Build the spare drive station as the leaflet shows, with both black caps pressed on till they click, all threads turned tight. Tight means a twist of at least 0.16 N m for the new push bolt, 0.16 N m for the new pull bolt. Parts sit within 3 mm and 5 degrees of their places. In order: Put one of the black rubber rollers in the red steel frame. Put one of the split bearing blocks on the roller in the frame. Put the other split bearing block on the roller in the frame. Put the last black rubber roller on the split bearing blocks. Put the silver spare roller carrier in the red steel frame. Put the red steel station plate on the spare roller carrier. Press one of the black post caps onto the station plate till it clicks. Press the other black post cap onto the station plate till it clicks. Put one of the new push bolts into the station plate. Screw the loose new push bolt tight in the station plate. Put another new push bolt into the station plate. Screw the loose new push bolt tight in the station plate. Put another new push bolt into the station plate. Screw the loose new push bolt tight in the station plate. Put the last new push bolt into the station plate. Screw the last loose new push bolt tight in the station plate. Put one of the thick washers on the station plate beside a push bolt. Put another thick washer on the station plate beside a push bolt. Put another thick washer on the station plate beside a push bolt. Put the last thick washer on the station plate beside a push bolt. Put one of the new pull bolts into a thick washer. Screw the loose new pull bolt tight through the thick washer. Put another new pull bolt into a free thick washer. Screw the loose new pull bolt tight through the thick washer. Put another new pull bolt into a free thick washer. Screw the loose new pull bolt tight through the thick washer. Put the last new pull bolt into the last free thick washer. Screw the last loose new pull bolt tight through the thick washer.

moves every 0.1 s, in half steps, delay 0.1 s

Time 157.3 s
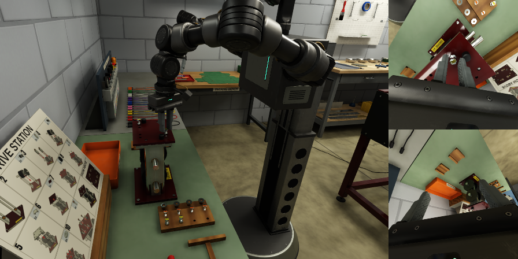C526 R472571573485588455595500469100e515518655 L478592437500600500439500421021e526505405

L502500500500374500500e500500500
L500500500500414500500
L500500498500460500487
L500500500
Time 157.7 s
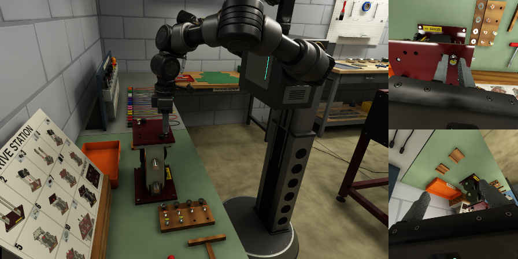C526 R472571573485588455595500469100e515518655 L478592437500600500513500401021e526504405

hold
L500500500500500500500
hold
hold
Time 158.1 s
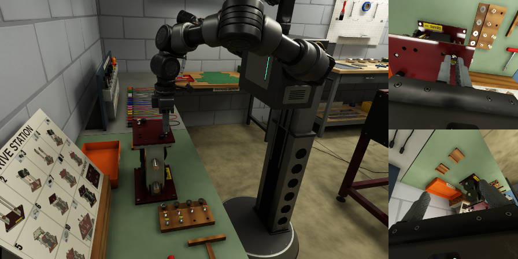C526 R472571573485588455595500469100e515518655 L478592437500600500516500401012e526504405

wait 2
L500500500500550500500e502486506
L500500500500598500500
L500500500500630500500
L500500500500634500500e504474514
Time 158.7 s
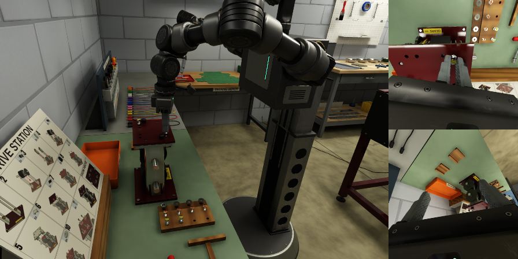C526 R472571573485588455595500469100e515518655 L478592437500600500498500400012e527502406

L500500500500636500500
L500500500500634500500
L500500500500634500500e500492506
L500500500500634500500e500500500
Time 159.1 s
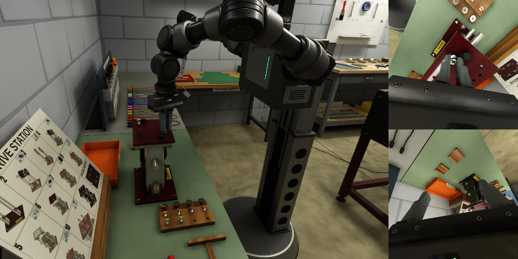C526 R472571573485588455595500469100e515518655 L478592438500600500422500437012e527498408

L500500498500634500500
L500500498500636500500e500502498
L500500498500636500500
L500500500500636500500e500504496
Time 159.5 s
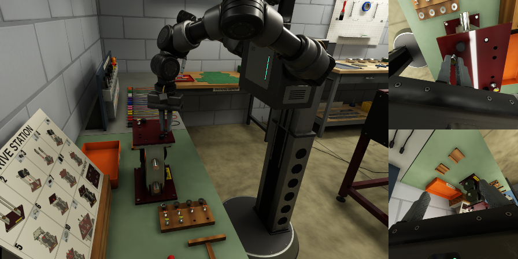C526 R472571573485588455595500469100e515518655 L478592438501600500405500531012e527498409

L498500500500634502500
L498500500502636500500e500504498
L498500500502634500500
L498500500500634500500e500504498
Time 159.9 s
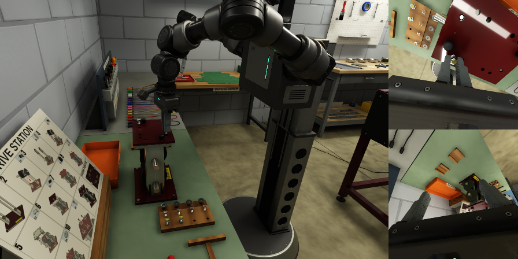C526 R472571573485588455595500469100e515518655 L478592437501600500464500593012e527498409

L498500500500636502500
L498500500502634502500e500506494
L498500500502636500500
L498500500502634500500e500506496
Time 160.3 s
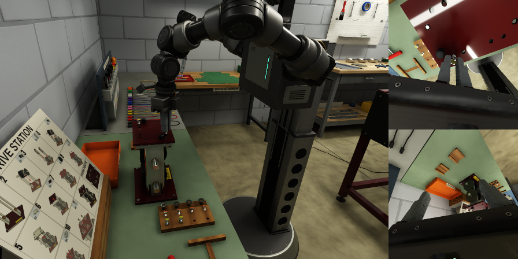C526 R472571573485588455595500469100e515518655 L478592437500600500549500587012e527498409

L498500502500636500500
L498500502500634500500e500506496
L500500502502634500500
L500500502502628500510
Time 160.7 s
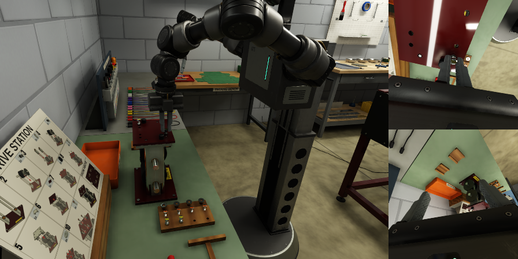C526 R472571573485588455595500469100e515518655 L478592437500600499598500517012e527498409

L500500502502588500509
hold
L500500500500508500500
L500500498500492500500
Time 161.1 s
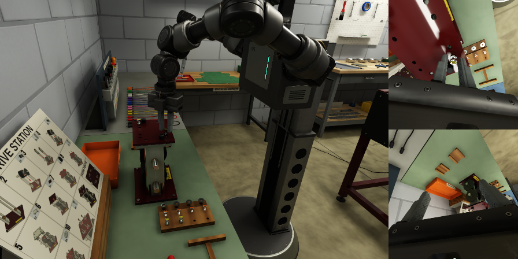C526 R472571573485588455595500469100e515518655 L478592438500600500591500458022e527496409

L500500498500450500500
L500500500500404500500
L500500500500372500500
L500500500500364500500
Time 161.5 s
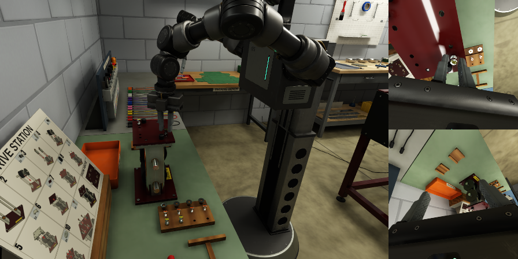C526 R472571573485588455595500469100e515518655 L478592437500600500599500485021e527498408

L500500498500364500500
L502500500500366500500
L502500500498366500500e498514494
L502500500498366500500e498502500
